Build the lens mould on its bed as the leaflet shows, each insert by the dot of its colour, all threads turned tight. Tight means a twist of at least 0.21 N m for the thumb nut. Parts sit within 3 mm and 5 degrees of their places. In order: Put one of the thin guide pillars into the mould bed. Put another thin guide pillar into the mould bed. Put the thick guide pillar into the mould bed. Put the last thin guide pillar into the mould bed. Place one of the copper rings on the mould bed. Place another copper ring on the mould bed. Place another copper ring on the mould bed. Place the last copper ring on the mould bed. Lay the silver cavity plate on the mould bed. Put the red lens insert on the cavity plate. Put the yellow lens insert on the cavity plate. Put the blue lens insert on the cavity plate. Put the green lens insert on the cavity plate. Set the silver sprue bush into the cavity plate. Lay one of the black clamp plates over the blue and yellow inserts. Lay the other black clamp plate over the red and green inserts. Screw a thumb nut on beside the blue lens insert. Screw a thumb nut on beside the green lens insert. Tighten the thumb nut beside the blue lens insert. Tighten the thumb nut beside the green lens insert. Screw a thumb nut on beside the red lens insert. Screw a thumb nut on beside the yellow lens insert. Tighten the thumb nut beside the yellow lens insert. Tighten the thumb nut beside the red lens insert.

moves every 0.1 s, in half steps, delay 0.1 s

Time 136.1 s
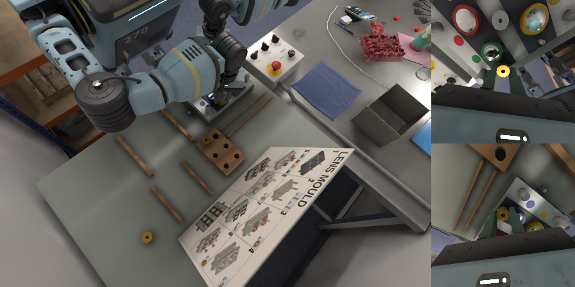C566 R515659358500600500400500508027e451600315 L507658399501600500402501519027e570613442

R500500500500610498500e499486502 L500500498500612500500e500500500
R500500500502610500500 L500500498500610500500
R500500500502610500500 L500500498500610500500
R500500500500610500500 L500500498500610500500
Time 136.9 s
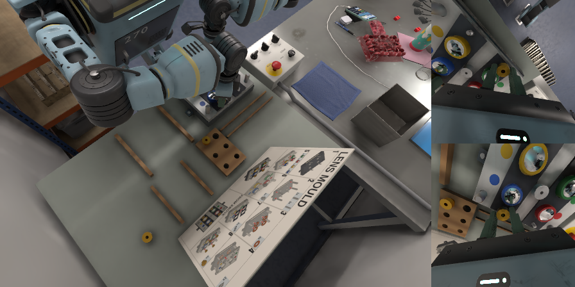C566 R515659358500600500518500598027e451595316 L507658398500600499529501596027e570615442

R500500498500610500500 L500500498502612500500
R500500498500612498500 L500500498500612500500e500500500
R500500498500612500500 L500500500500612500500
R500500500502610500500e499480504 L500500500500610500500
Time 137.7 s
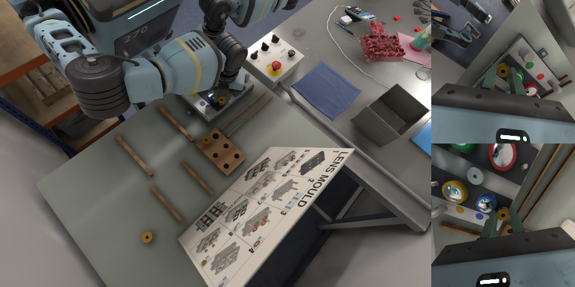C566 R515660358499600500597501475027e451589318 L507658398500600500593499464027e569616442

hold
L500500500500500500500
R500500498500492500510 L500500500500492500510
R500498498500452500507 L500500500500454500507
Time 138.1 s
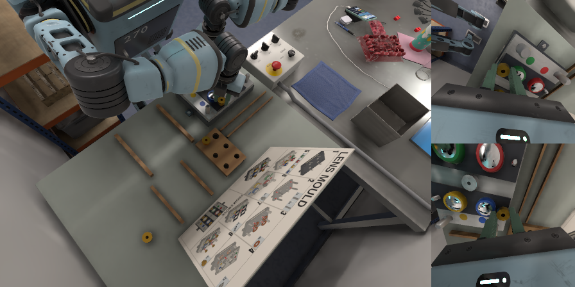C566 R515660358499600501593501464027e451589318 L507658398501600500589500455026e569617442

R500498500500410500500 L500498500500412500500
R500500500500392500500 L500498500500394500500e502492501
R500500500500390500500 L500500500498390500500
R500500500500390498500 L500500500498390500500
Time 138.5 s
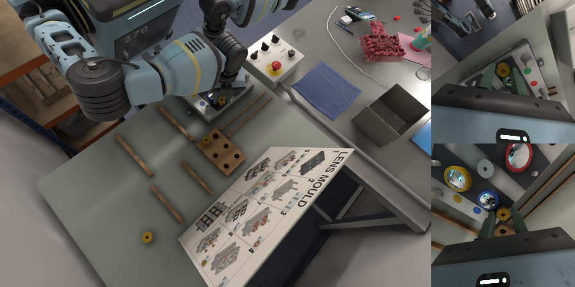C566 R515659358499600500598501519034e451592317 L507658398500600500600500508033e569616442

R500500500498388499500e501508498 L500500500500388500500
R500500500498390500500 L500500500500388500500
R500500500500390500500 L500500500500390500500e500492500
R500500500500390500500 L500500500500390500500
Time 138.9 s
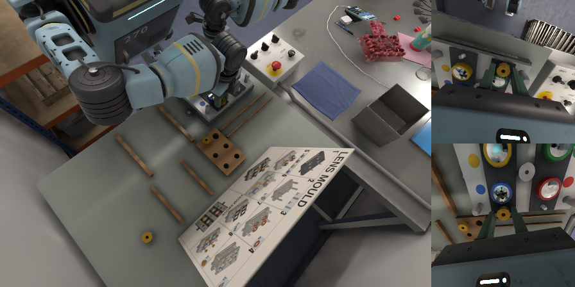C566 R515659358500600500552500585034e451594316 L507658398500600499561500579033e570616442

R500500500500390500500 L500500498500390500500
R500500502500390500500 L500500500500390500500
R502500500500390500500e500506500 L500500500500390500500e500492498
R500500500498388500500 L500500500500388500500
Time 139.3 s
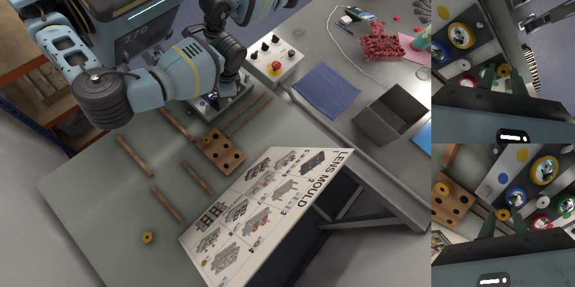C566 R515659358500600500472500596034e451597316 L507658398500600499483501599033e570615442

R500500500498388500500 L500500500500388500500
R500500500500390500500 L500500500500390500500
R500500500500390500500 L500500500498390500500
R500500500500388500500 L500500500498388500500e500490502
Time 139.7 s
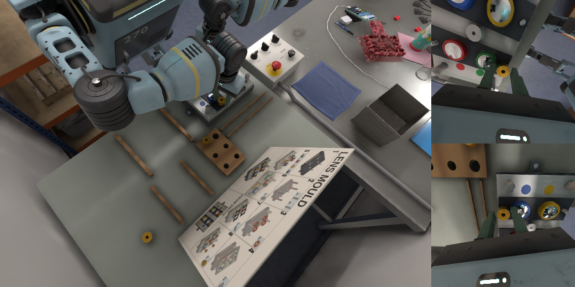C566 R515659358500600500410500544034e451599315 L507658398500600500416501554033e570614442

R500500500500390500500e500500500 L500500500500390500500
R500500500500390500500 L500500500500390500500
R500500500500390500500 L500500500500390500500
R500502500498390500500 L500500500500390500500
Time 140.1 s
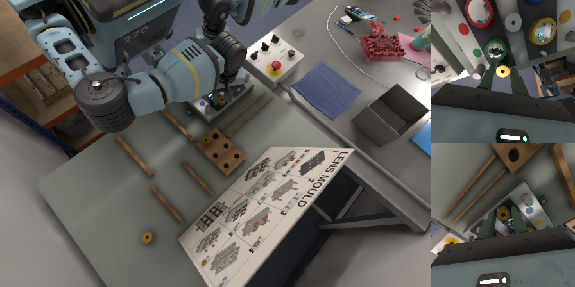C566 R515659358501600501407501463034e451600315 L507658398501600499404501473033e570612442

R500500500498390500500 L500500500500390500500
R500500500500390500500 L500500500498390500500e500492502
R500500500500396500500 L500500500498396500500
R500500500500436500500 L500500500500436500500
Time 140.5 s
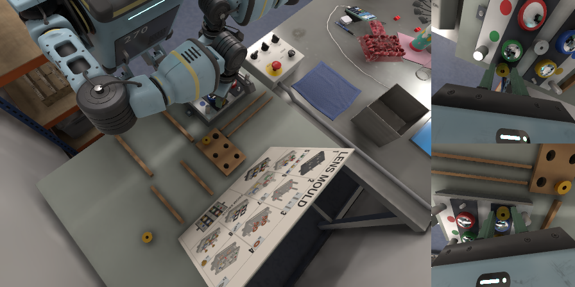C566 R515659358500600501465501406034e451602315 L507658398501600500455500411033e570611442

R500500500500484500483 L500500500500484500484
R500500500500544500500 L500500500500542500500
R500500500500588500500e500488502 L500500498500588500500
R500500500500608500500 L500500498500608500500
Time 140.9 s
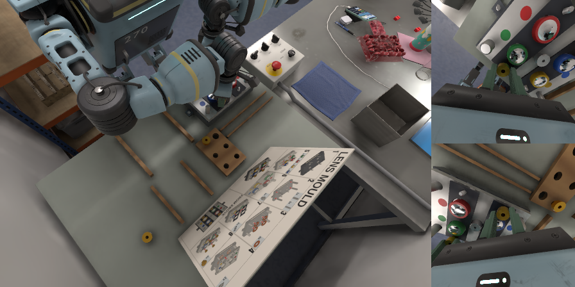C566 R515659358500600501479501402026e451603315 L507658398501600500469500405027e570611442

R500500500500610500500 L500500498500612500500
R500500500500610500500 L500500498500612500500
R500500500500610500500 L500500498502612500500
R500500500502612500500e500490500 L500500498502612500500e499500496
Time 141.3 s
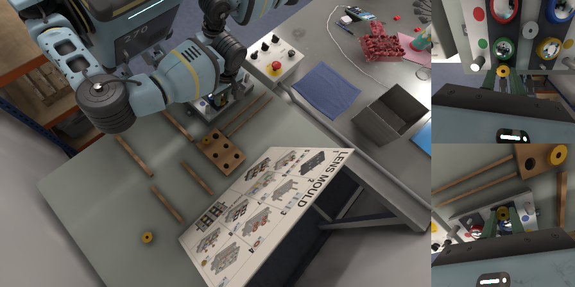C566 R515659358500600500414500448026e451601315 L507658399501600499409500458027e570613442

R500500500502610500500 L500500498500610500500
R500500500500610500500 L500500498500612500500
R500500500500610500500 L500500498500612500500
R500500500500610500500 L500500498500612500500
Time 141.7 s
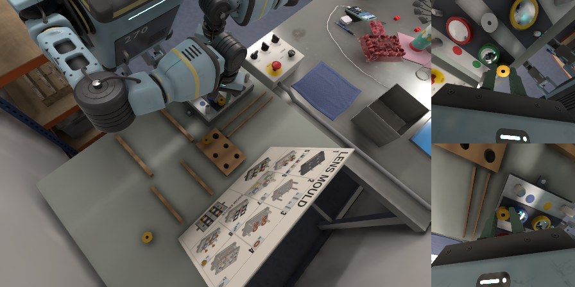C566 R515659358500600500404500529026e451599315 L507658399501600500408501539027e570613442

R500500500500610500500e500486502 L500500498500612500500e500500500
R500500500500612500500 L500500498500612500500
R500500500500612500500 L500500498500610502500
R500500500500612500500 L500500498500612500500
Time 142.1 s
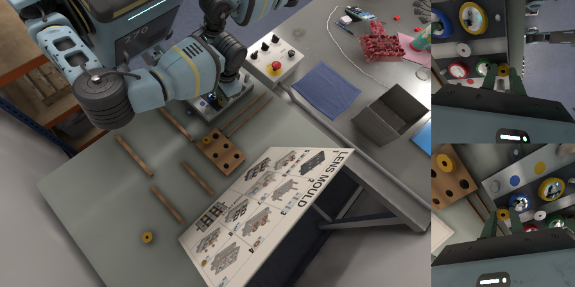C566 R515659358500600500457500590026e451597316 L507658398501600499467501594027e570614442

R500500500500610498500 L500500498500612500500
R500500498500610498500e499484502 L500500498500610500500e500498500
R500500498502612500500 L500500498502610500500
R500500500502612500500 L500500498502612500500
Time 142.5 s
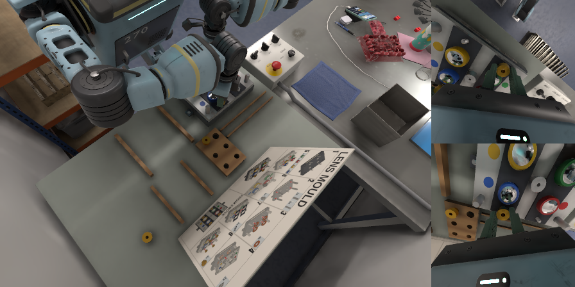C566 R515659358500600499538501593026e451595316 L507658398500600499548501588027e570615442

R500500500500610500500 L500500498500612500500
R500500500500610500500e499486502 L500500500500610500500
R500500500500612500500 L500500498500610500500
R500500500500610500500 L500500498500610500500
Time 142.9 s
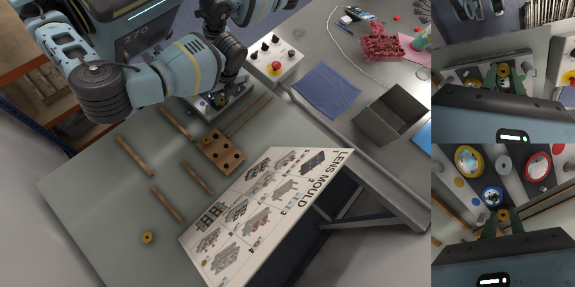C566 R515659358499600500594501534026e451592317 L507658398500600500597500523027e570616442

R500500500502602500500e499482504 L500500498500602500500
R500500500502564500500 L500500500500566500500
R500500500500524500500
hold
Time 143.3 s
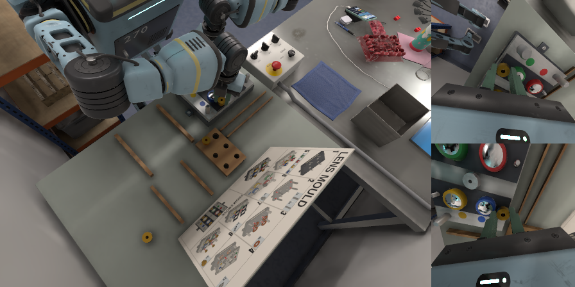C566 R515660358499600501594501466026e451589318 L507658398500600500590500456027e569617442

hold
R500498498500452500510 L500500498500454500510e502492500
R500498498500406500508 L500498498500408500507
R500498500498390500500 L500498500500390500500
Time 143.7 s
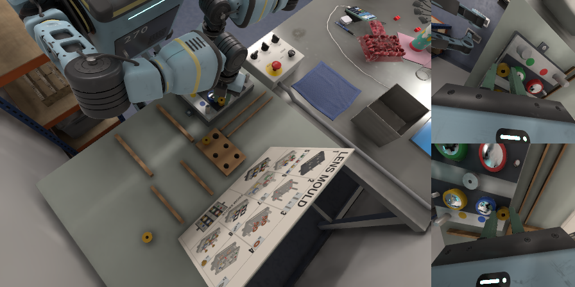C566 R515660358499600501597501478027e451590318 L507658398500600500594500467028e569616442

R500500500498390499500 L500500500498390500500
R500500500500390500500 L500500500498388500500
R500500498500390500500 L500500500500388500500e500492500
R502500500500390500500 L500500500500390500500
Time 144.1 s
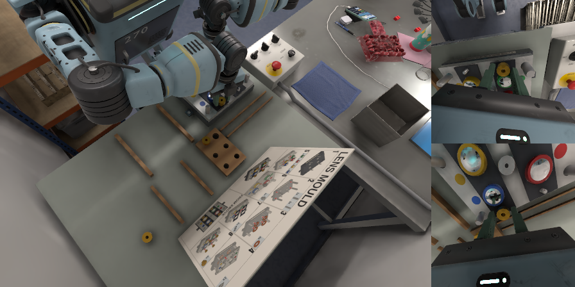C566 R515659358500600500582500557034e451594317 L507658398500600499588500547034e570616442

R500502500500390500500e502506500 L500500500500390500500
R500500500498388500500 L500500500500390500500
R500500500498390500500 L500500500500390500500
R500500500500390500500 L500500500500388500500
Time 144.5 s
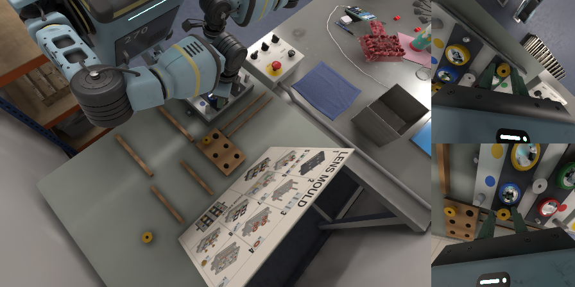C566 R515659358500600500513500599034e451595316 L507658398500600499524501597034e570615442

R500500500500390500500 L500500500500390500500e500490500
R500500500500390500500 L500500500500390500500
R500500500500388500500 L500500500500388500500
R500500500500390500500 L500502500500390500500
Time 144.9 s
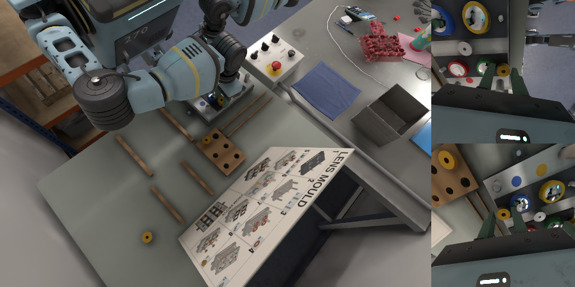C566 R515659358500600500435500576034e451598315 L507658398500600499444501583034e570613442

R500500500500390500500e500500500 L500500500500390500500
R500500500498390500500 L500500500500390500500
R500500500498390500500 L500500500498390500500e500490502
R500502502500390500500 L500500500498390500500
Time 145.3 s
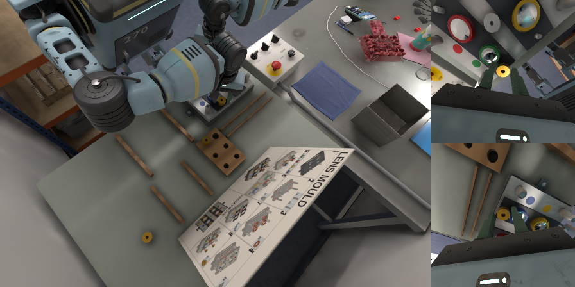C566 R515659358501600500400501504034e451599315 L507658398501600500401501514034e570613442

R500500500500390500500 L500498500500390500500
R500500500500390500500 L500500500500390500500
R500500500500388500500 L500500500500388500500
R500500500498390500500 L500500500500390500500e502492501
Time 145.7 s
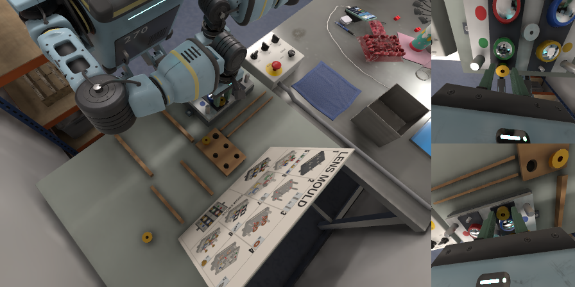C566 R515659358501600501430501428034e451602315 L507658398501600500423500436034e570612442

R500500500498398500500 L500500500498398500500
R500500500500434500500 L500500500498436500500
R500500500500484500483 L500500500500484500483
R500500500500544500500e500490502 L500500500500542500500
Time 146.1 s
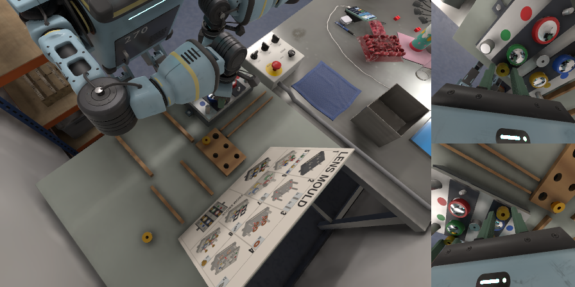C566 R515659358500600501492501400034e451603315 L507658398501600499480500402034e570611442

R500500500500588500500 L500500500500588500500
R500500500500606500500 L500500498500608500500
R500500500502610500500 L500500498500610500500
R500500500502612500500 L500500498500612500500
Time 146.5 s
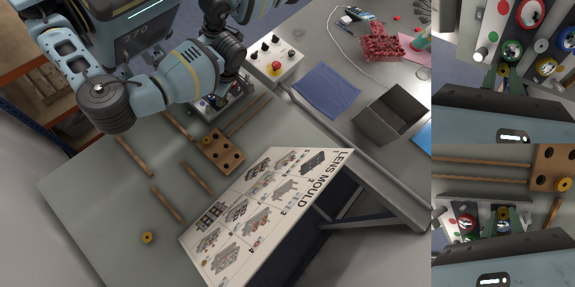C566 R515659358500600500443500418025e451602315 L507658398501600499434500425027e570612442

R500500500500612500500e500486502 L500500498502612500500
R500500500500612500500 L500500498502612500500
R500500500502612500500 L500500498500612500500e500500498
R500500498502610500500 L500500498500612500500
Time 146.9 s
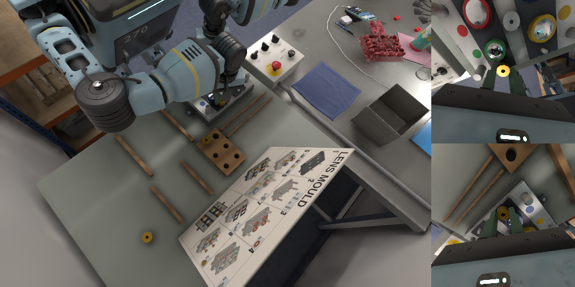C566 R515659358500600500401500488025e451600315 L507658398501600500400501498027e570613442

R500500498500608500500 L500500498500610500500
R500500498500610500500 L500500498500610500500
R500500498500612500500e500488502 L500500498500610500500
R500500498500610500500 L500500498500610500500e503500503
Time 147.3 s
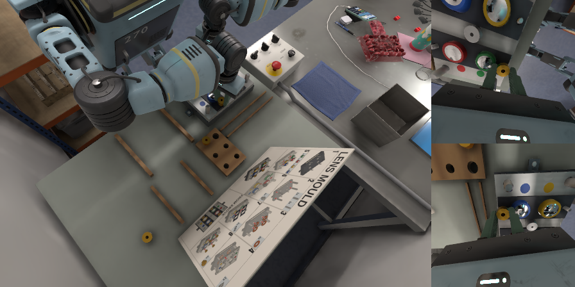C566 R515659358500600500424500565025e451599315 L507658398501600499432501573027e570614442

R500500500500612500500 L500500498500612500500
R500500500500610500500 L500500498500610500500
R500500498502610500500 L500500498502610500500
R500500498502610500500 L500500498502610500500
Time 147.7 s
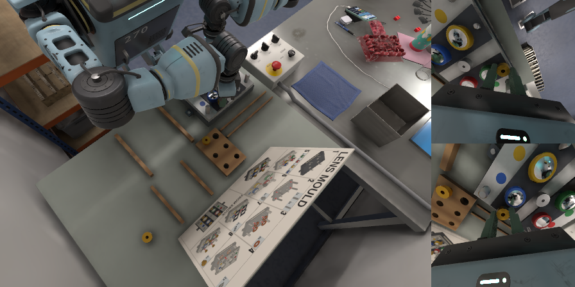C566 R515659358500600500498500600025e451597316 L507658398500600499509501600027e570615442

R500500498500612500500e499484504 L500500498500610500500e500500500
R500500500500612500500 L500500498500610500500
R500500500500610500500 L500500498500612500500
R500500500500610500500 L500500498500612500500
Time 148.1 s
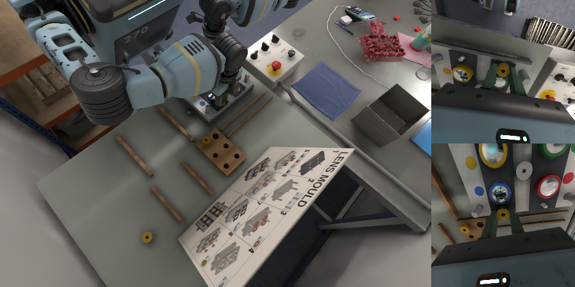C566 R515660358499600500573501569025e451594317 L507658398500600500579500561027e570615442

R500500500500612500500 L500500498500612500500
R500500500500610498490e499480504 L500500498500610500500e500498498
R500500500500602498500 L500500498500602500500
R500500500502564500500 L500500498500564500500
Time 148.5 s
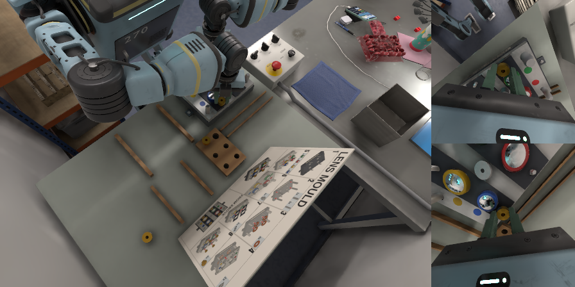C566 R515660358499600500600501493025e451591317 L507658398500600500598500482027e570616442

R500500500500524500500 L500500498500524500500
hold
hold
hold
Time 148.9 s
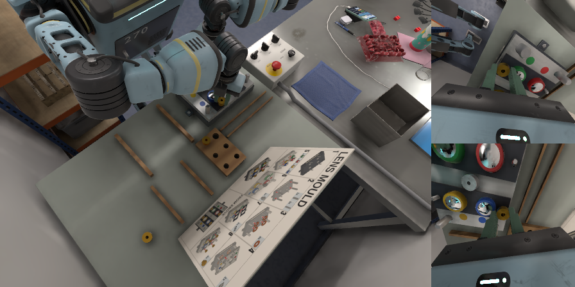C566 R515660358499600500593501464025e451590318 L507658398500600500589500454027e569616442

hold
R500498500500458500510 L500500498500456500510
R500498500500414500509 L500498498500414500507
R500498498500400500500 L500498500500400500500
R500500500500400500500 L500500502500400500500
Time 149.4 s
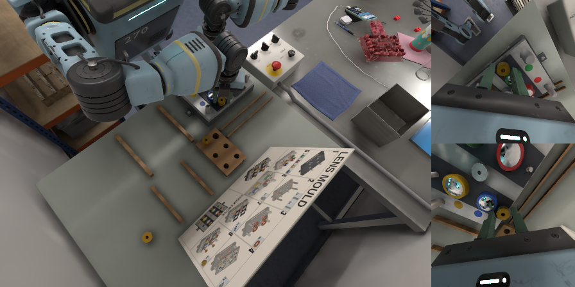C566 R515659358499600500600501505034e451591317 L507658398500600500600500493034e569616442

R500500500500400500500e500508498 L500500500500400500500e500492502
R500500500500400500500 L500500500500400500500
R500500500500400500500 L500500500500398500500
R500502500500400500500 L500502500500400500500
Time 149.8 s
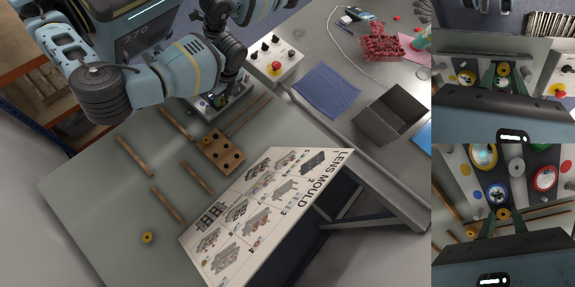C566 R515659358499600500570500572034e451594317 L507658398500600500577500564034e570615442

R501500498500400498500 L500500500500400500500
R500500500500400500500 L500500500500400500500e500490500
R500500500498398500500 L500500500500398498500
R500500500498398500500e500500500 L500500500500400498500
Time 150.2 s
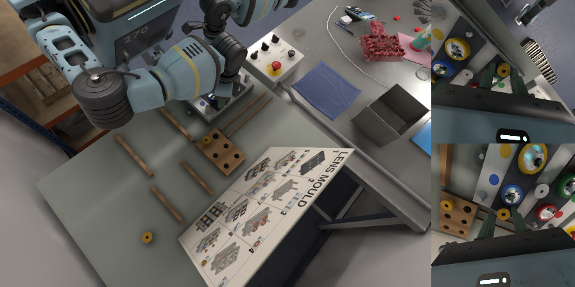C566 R515659358500600500501500600034e451597316 L507658398500600500512500599034e570615442

R500500500500400500500 L500500500500400500500
R500500500500400500500 L500500500498398500500
R500500500500400500500 L500500500498400500500
R500500500500406500500 L500500500500408500500
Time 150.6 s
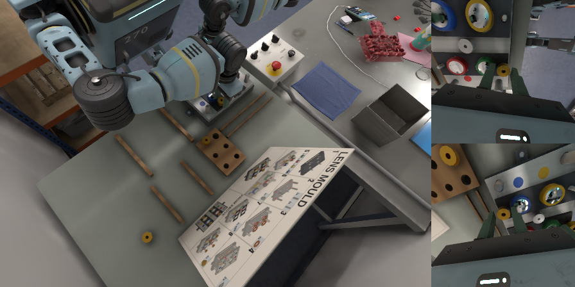C566 R515659358500600500432500573034e451598316 L507658398501600499440501580034e570614442

R500500500500442500500 L500500500500442500500e502492501
R500500500500488500483 L500500500500486500483
R500500500500540500500 L500500500500540500500
R500500500500580500500 L500500500500582500500
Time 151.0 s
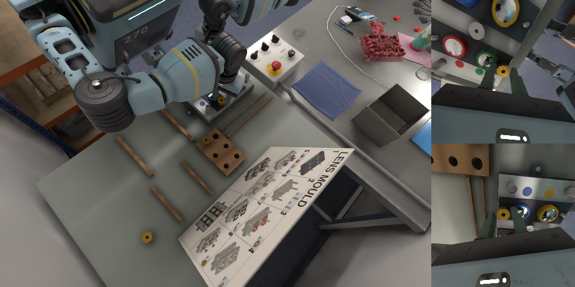C566 R515659358500600500414500550027e451600315 L507658398501600499419501559028e570613442

R502500500500598500500e501484504 L500500500500598500500
R502500500500602500500 L502500500502602500500
R502500500500602500500 L502500500502602500500
R502500500500602500500 L502500500500600500500
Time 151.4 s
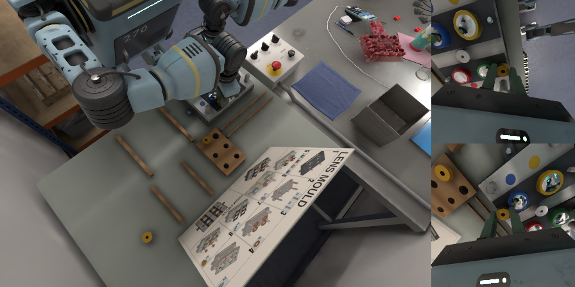C566 R515659358500600500468500595027e451597316 L507658398500600499480501598027e570614443

R500500500500604498500 L502500500500602500500
R500500498500602498500 L501500498500602500500
R500500498500604500500e500484502 L500500498500604500500
R500500500500598500500 L500500498500596500500e501500498
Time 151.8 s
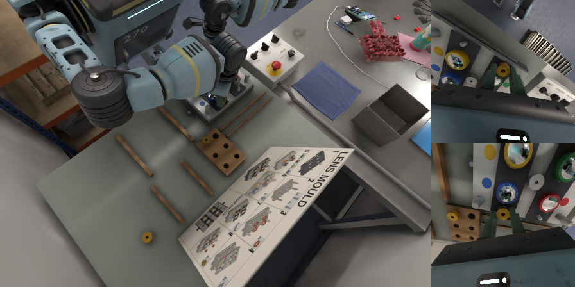C566 R515659358500600500543500590027e451596316 L507658398500600500553500585026e570615443

R500500500500562500500 L500500498500560500500
R500500500
L498500500
hold
